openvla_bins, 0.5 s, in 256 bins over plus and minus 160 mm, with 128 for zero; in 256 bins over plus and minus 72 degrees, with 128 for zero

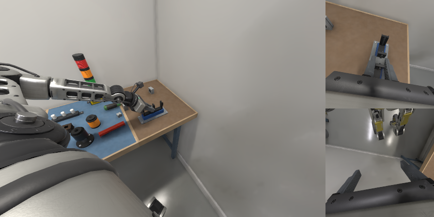R 239 113 85, 0 74 67, -82 -38 43, 110. L -66 -1 610, 60 28 75, 53 57 -63, 23. Base. Head 35 42. Camera 468, 0 -74 -67

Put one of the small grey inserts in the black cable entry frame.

128 128 128 128 128 128 255 128 129 129 128 128 128 40 128 128 128 128 128
